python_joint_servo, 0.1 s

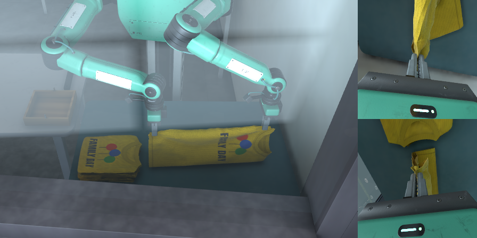R joints 81 10 -96 92 -105 81 -16, 545 68 179, 9 2 -100, -98 -18 -9, 3. L joints 101 -17 118 117 98 63 0, 451 481 191, 8 2 -100, -98 -17 -9, 4. Torso joints 684. Base. Camera 1554 274 1230, -72 -8 -69, -14 99 3
right.servo_j([1.410, 0.170, -1.676, 1.612, -1.825, 1.420, -0.280])
right.gripper.move(0.003)
left.servo_j([1.763, -0.305, 2.066, 2.044, 1.703, 1.094, 0.000])
left.gripper.move(0.004)
torso.move(0.684)
base.move(0.000, 0.000, 0.000)

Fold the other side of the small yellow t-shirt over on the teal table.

right.servo_j([1.398, 0.186, -1.697, 1.666, -1.877, 1.395, -0.244])
right.gripper.move(0.002)
left.servo_j([1.749, -0.306, 2.088, 2.092, 1.792, 1.081, -0.068])
left.gripper.move(0.001)
